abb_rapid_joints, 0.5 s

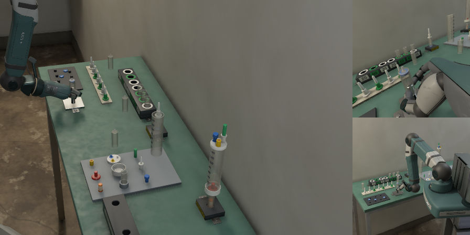R joints 65 65 132 -80 68, 291 -405 49, 76 -32 -56, -38 -92 0, 8, tips 18 31 106, 18 62 108, 6 44 65. Torso joints 771. Base. Camera -1209 -820 980, 83 2 -56, 6 -100 6
MoveAbsJ [64.9,65.0,131.8,-80.0,67.8], vmax, fine, tool0;
g_MoveTo 7.8;
Set_thumb [17.6,30.5,106.5];
Set_index [17.9,62.3,108.2];
Set_middle [6.3,44.4,64.6];
Set_torso [771.5];
Set_base [0.0,0.0,0.0];

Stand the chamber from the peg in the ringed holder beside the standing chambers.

MoveAbsJ [65.9,59.2,137.0,-79.5,67.9], vmax, fine, tool0;
g_MoveTo 0.0;
Set_thumb [17.8,32.2,105.0];
Set_index [18.7,57.4,106.2];
Set_middle [6.3,44.5,64.6];
Set_base [0.2,0.0,0.0];
